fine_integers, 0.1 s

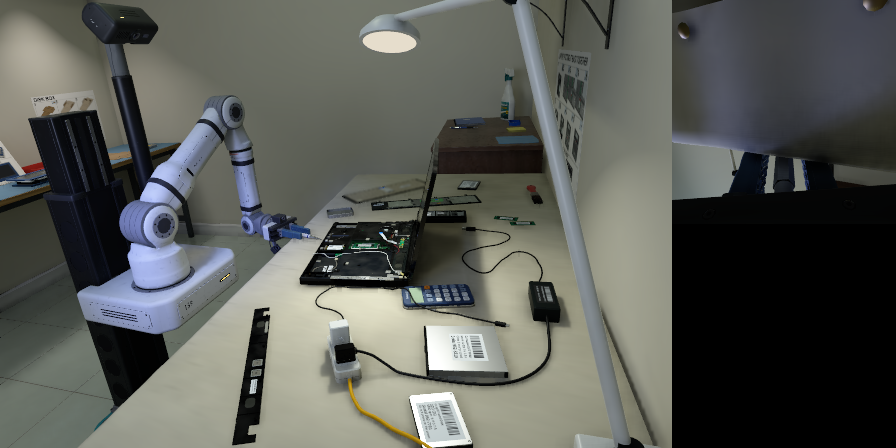R 334 307 11, 96 -27 0, 27 96 0, 26. Base. Camera 962 -798 505, -39 85 -35, 92 39 -9
33444,30707,1100,2166,15605,-2195,2645,0,0,0

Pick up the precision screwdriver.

33445,30720,1032,2138,15639,-2246,2630,12,2,0
